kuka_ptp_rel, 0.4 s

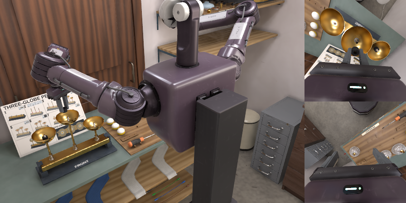R joints -23 129 23 109 -76 32 156, 424 -369 365, -7 -3 -100, 48 88 -6, 110. L joints 116 35 -125 69 -79 26 145, 590 308 321, 0 0 -100, -43 90 0, 23. Torso joints 855. Base. Camera -532 541 933, 72 -49 -49, -58 -82 -4

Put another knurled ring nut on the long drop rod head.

R: PTP_REL {A1 0.07, A2 -0.03, A3 0.00, A4 0.08, A5 -0.03, A6 -0.01, A7 0.03}
L: PTP_REL {A1 -0.11, A2 1.48, A3 0.57, A4 2.61, A5 0.43, A6 -1.29, A7 1.36}
L: GRIP(0.3)
